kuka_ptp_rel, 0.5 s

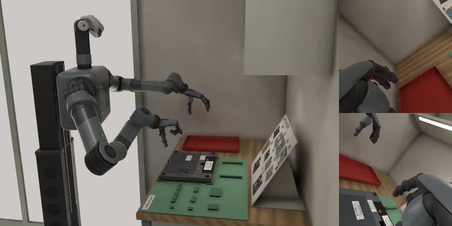R joints 22 48 -64 138 -10 -58 60, 434 22 173, 34 24 -91, 76 50 42, 58, tips 16 -4 123, 28 97 125, 6 43 75, -13 40 66. L joints -1 77 -6 119 45 -52 39, 572 400 214, 18 6 -98, -98 1 -18, 85, tips 17 4 124, 28 -97 125, 6 -98 125, -17 -97 121. Torso joints 684. Base. Camera 453 -1560 666, -2 97 -23, 100 2 -3

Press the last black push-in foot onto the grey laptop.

END
